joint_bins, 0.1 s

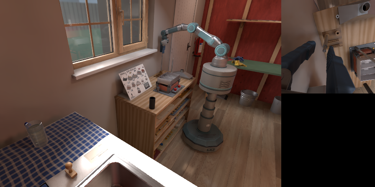R joints -45 56 53 0 70 -63, 543 521 327, 0 0 -100, -95 -32 0, 38. Torso joints 342. Base. Camera -1513 1006 822, 87 -8 -48, -8 -100 1

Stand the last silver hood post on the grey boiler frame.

128 130 129 128 124 128 107 128 128 128 128
